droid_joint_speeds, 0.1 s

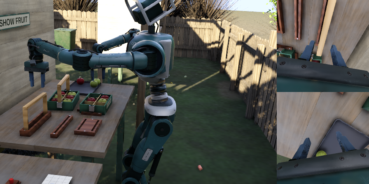R joints 108 78 -122 117 -93 76 -88, 367 -365 118, -1 1 -100, 81 58 0, 72. L joints 89 21 -80 55 84 -97 -62, 605 173 216, 0 0 -100, 99 -11 0, 46. Torso joints 453. Base. Camera 90 1670 685, 0 -95 -31, -100 -1 5

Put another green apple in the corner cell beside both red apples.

[-0.06, 0.03, 0.13, -0.73, 0.15, 0.09, -0.22, 0.34, 0.00, 0.00, 0.00, -0.01, 0.00, 0.00, -0.01, 0.58, 0.000, 0.000, 0.000, 0.00]
